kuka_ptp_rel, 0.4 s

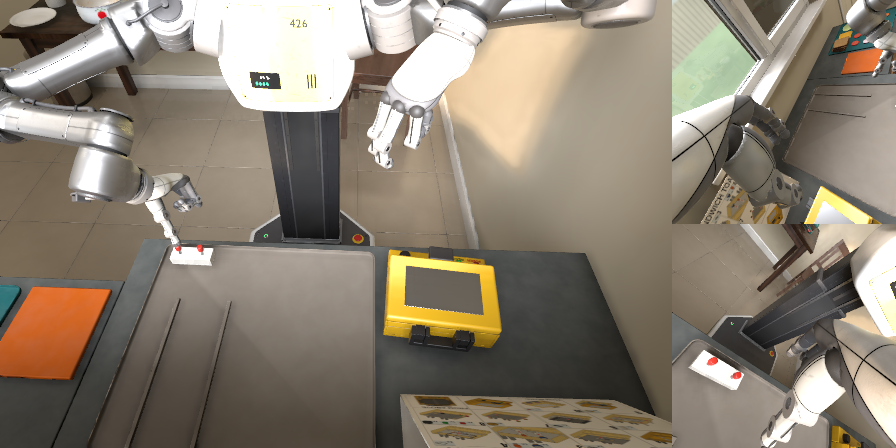R joints 52 66 -50 132 117 -87 -103, 411 -196 182, 12 25 -96, -99 15 -8, 72, tips 9 -10 133, 16 110 135, 6 47 81, -11 43 72. L joints 80 91 -44 137 104 -68 33, 486 224 465, -1 0 -100, -77 64 1, 65, tips 12 -10 133, 26 -91 135, 7 -91 135, -11 -43 71. Torso joints 723. Base. Camera 949 150 836, -64 -3 -77, -4 100 0

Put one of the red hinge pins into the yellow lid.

R: PTP_REL {A1 -0.10, A2 0.74, A3 -0.50, A4 0.08, A5 3.60, A6 -2.56, A7 -0.42}
R: GRIP(72.4)
